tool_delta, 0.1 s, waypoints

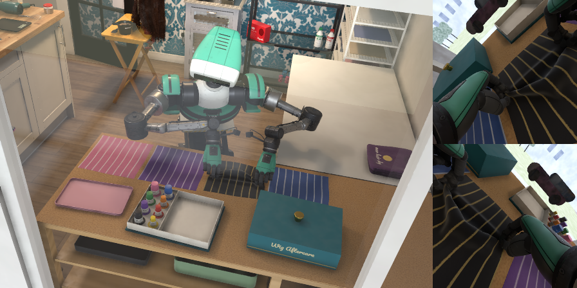R 74 1179 1384, 0 100 -2, 4 -2 -100, 0, tips 16 45 122, 21 54 124, 4 51 122, -10 40 66, -21 39 60. L 264 1179 1357, 0 100 -1, 30 1 95, 0, tips 15 -42 122, 21 -55 124, 4 -53 123, -10 -40 66, -22 -39 60. Base. Camera 1993, 4 59 81, 100 -7 0

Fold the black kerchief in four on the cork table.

R500501501500500500500t502509496i500496499m500500500r500500500l500500500 L500499501502500500500t504487496i500505499m500502499r500500498l500500500 B500500500
